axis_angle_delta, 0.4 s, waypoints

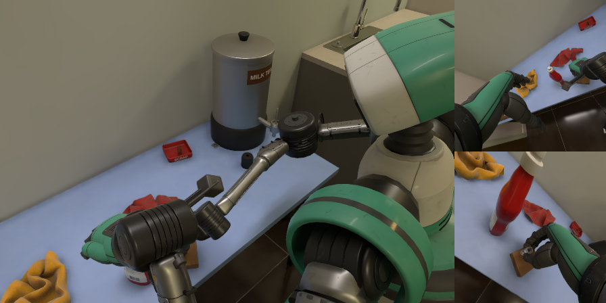R 448 233 55, -1 1 -100, 100 -1 -1, 8, tips 15 34 125, 24 58 126, 6 57 125, -10 40 64, -21 40 58. L 339 405 328, 0 0 -100, -100 0 0, 96, tips 15 12 123, 21 -106 124, 4 -106 125, -13 -107 122, -28 -104 102. Base. Camera 60 533 801, 47 -60 -65, -77 -64 3

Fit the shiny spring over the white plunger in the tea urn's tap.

right position: -0.1 0.0 0.6; gripper: 0.0; thumb: 0.1 0.9 -0.3; index: -0.1 -0.7 -0.3; middle: 0.0 -0.4 -0.2; ring: 0.0 0.0 -0.4; little: 0.1 0.0 -0.3
left position: 0.0 0.0 0.0
base: 0.0 0.0 0.0
